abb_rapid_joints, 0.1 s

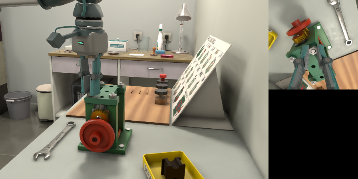R joints 0 94 121 121 0 -94 117, 750 -3 166, 0 0 -100, -89 46 0, 16. Torso joints 653. Base. Camera 931 -569 336, -13 95 -28, 99 14 3
MoveAbsJ [0.2,94.2,120.7,120.6,0.0,-94.1,117.0], vmax, fine, tool0;
g_MoveTo 16.2;
Set_torso [652.6];
Set_base [0.0,0.0,0.0];

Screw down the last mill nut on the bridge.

MoveAbsJ [0.2,94.1,120.6,120.6,0.0,-94.0,151.0], vmax, fine, tool0;
g_MoveTo 0.4;
